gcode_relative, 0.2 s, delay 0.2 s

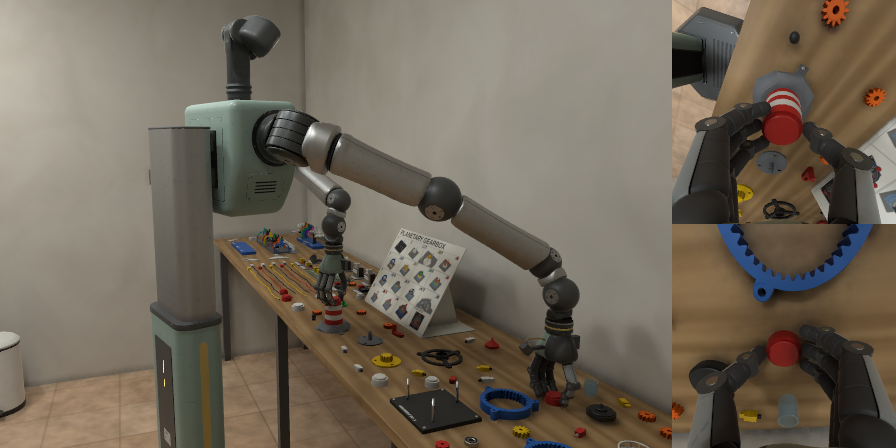R 504 -643 21, -1 0 -100, 26 96 0, 39, tips 0 -29 145, 23 26 147, 0 28 147, -23 26 147. L 399 71 96, -1 0 -100, 98 19 -1, 46, tips 0 30 145, 23 -24 145, 0 -33 147, -23 -24 145. Base. Camera -599 -1323 602, 58 80 -15, 81 -59 -1

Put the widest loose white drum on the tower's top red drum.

T1 G91 G1 X-0.2 Y0.4 Z8.9 A0.1 B0.1 C0.0 S21.1
T1 M100 (thumb) 0.0 22.6 -10.0
T1 M100 (index) 0.0 -12.4 -3.2
T1 M100 (middle) 0.0 -12.6 -4.6
T1 M100 (ring) 0.0 -12.6 -4.2
T2 G91 G1 X0.2 Y3.4 Z16.8 A0.0 B0.0 C0.0 S63.0
T2 M100 (thumb) 0.0 6.8 0.0
T2 M100 (index) 0.0 -10.3 0.9
T2 M100 (middle) 0.0 -6.7 0.0
T2 M100 (ring) 0.0 -10.2 1.0
